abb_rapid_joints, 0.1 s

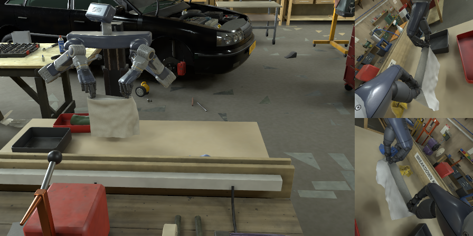R joints 7 91 -56 66 63 -86 18, 594 33 1099, 0 0 -100, 82 57 0, 0, tips 15 41 125, 26 46 124, 8 51 125, -10 43 56, -22 42 51. L joints 34 84 -40 65 78 -97 -26, 595 213 1101, 0 -1 -100, -64 77 0, 0, tips 17 -39 124, 23 -50 126, 6 -47 126, -10 -42 56, -22 -41 51. Torso joints 534. Base. Camera 2222 551 1744, -90 -5 -43, -5 100 -1
T_ROB_R: MoveAbsJ [7.2,91.0,-56.1,66.3,63.2,-86.1,17.7], vmax, fine, tool0;
T_ROB_R: g_MoveTo 0.0;
T_ROB_R: Set_thumb [15.1,41.4,124.8];
T_ROB_R: Set_index [25.7,46.1,124.3];
T_ROB_R: Set_middle [8.4,51.5,124.9];
T_ROB_R: Set_ring [-9.8,42.6,55.7];
T_ROB_R: Set_little [-22.0,41.7,50.9];
T_ROB_L: MoveAbsJ [33.9,84.2,-40.4,64.5,77.5,-97.3,-26.2], vmax, fine, tool0;
T_ROB_L: g_MoveTo 0.0;
T_ROB_L: Set_thumb [17.5,-38.6,124.5];
T_ROB_L: Set_index [22.6,-49.9,125.6];
T_ROB_L: Set_middle [6.1,-47.1,125.8];
T_ROB_L: Set_ring [-10.0,-42.5,56.2];
T_ROB_L: Set_little [-21.7,-41.5,51.3];
Set_torso [533.8];
Set_base [0.0,0.0,0.0];

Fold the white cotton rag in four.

T_ROB_R: MoveAbsJ [7.2,91.0,-56.4,66.3,63.4,-86.0,17.8], vmax, fine, tool0;
T_ROB_R: Set_thumb [18.8,70.8,110.4];
T_ROB_R: Set_index [19.3,35.4,119.1];
T_ROB_R: Set_middle [4.6,38.0,117.4];
T_ROB_R: Set_ring [-9.9,42.1,55.9];
T_ROB_R: Set_little [-21.6,41.7,50.9];
T_ROB_L: MoveAbsJ [34.0,84.2,-40.4,64.7,77.6,-97.3,-26.1], vmax, fine, tool0;
T_ROB_L: Set_thumb [18.5,-67.3,111.0];
T_ROB_L: Set_index [19.8,-35.4,118.8];
T_ROB_L: Set_middle [4.3,-33.0,117.1];
T_ROB_L: Set_ring [-10.1,-42.7,56.0];
T_ROB_L: Set_little [-21.3,-41.2,51.6];
Set_torso [560.1];
